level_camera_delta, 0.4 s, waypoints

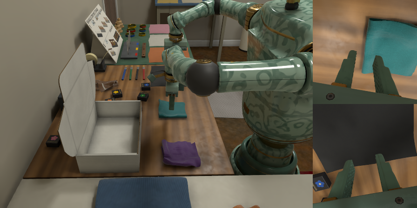R 93 536 1159, 0 100 1, 100 0 0, 35. L 62 573 824, 0 100 -1, 10 1 99, 28. Base. Camera 648, 0 57 82, 100 0 0

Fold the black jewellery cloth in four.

R500500500 L509490503500550500502 B500500500
